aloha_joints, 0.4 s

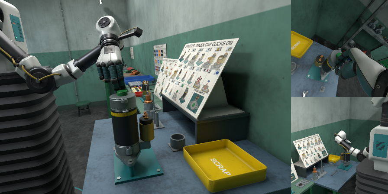R joints 33 8 87 -37 -114 79, 485 -394 251, 7 -5 -100, -15 -99 4, 15, tips 15 32 124, 24 62 125, 6 62 125, -10 41 66, -21 39 59. Torso joints 446. Base. Camera 460 -960 361, 17 95 -25, 98 -20 -7
[0.575, 0.133, 1.515, -0.644, -1.982, 1.373, 0.16, 0.015, 0.032, 0.124, 0.024, 0.062, 0.125, 0.006, 0.062, 0.125, -0.010, 0.041, 0.066, -0.021, 0.039, 0.059, 0.446, 0.000, 0.000, 0.000]

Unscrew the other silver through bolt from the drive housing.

[0.574, 0.133, 1.514, -0.643, -1.981, 1.371, 0.07, 0.015, 0.036, 0.124, 0.024, 0.055, 0.126, 0.007, 0.059, 0.126, -0.010, 0.041, 0.065, -0.021, 0.039, 0.059, 0.446, 0.000, 0.000, 0.000]
